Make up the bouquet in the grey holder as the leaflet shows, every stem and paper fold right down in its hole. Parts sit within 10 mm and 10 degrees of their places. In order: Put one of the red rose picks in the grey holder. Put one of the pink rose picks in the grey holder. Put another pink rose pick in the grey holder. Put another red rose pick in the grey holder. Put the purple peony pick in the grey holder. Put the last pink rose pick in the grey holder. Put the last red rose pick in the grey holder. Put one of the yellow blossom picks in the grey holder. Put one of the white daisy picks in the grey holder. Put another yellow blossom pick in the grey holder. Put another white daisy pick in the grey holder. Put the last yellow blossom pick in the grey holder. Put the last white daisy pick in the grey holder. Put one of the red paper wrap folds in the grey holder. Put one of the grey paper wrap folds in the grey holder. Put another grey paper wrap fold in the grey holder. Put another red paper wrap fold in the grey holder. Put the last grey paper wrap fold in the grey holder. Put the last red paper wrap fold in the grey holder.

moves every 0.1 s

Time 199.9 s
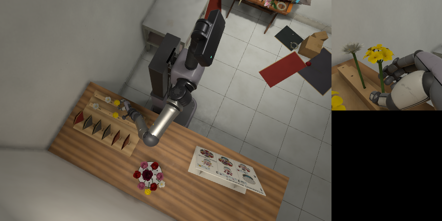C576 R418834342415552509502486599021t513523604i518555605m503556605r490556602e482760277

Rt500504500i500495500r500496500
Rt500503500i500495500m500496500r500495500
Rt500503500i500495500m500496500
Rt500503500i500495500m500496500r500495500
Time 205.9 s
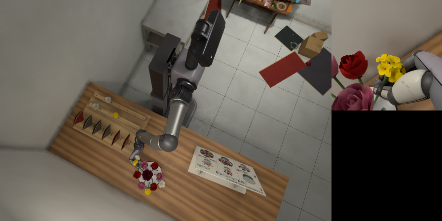C576 R460808238538538416408524469000t513533604i518541605m503544604r489538602e505727269

hold
hold
R497505510
R494510518
R494510518
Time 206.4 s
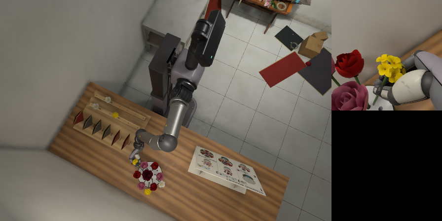C576 R459809240538538416408524469000t513533604i518541605m503544604r489538602e504729269

hold
R500503504
R502503500
R503505497
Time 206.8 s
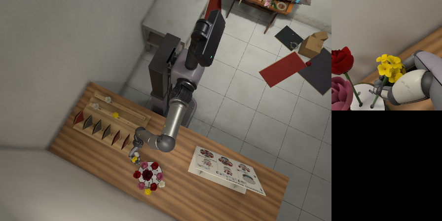C576 R458811242538538416408524469000t513533604i518541605m503544604r489538602e502731269

R504506495
R506509491
R507510487
R508511484
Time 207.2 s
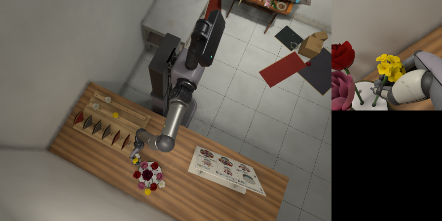C576 R459814239538538416408524469000t513533604i518541605m503543604r489538602e501732269

R507511484e501507498
R506509487e504506497
R505507490
Rm500498500
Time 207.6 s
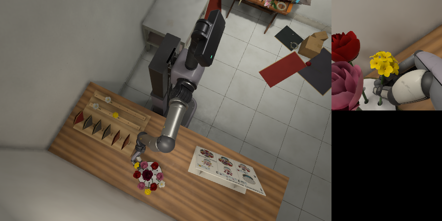C576 R461817235538538416408524469000t513533604i518541605m503543603r489538602e502734268

hold
hold
hold
Rt501505498i499496498m500499499
R501499501t500502500i500498500m500499500
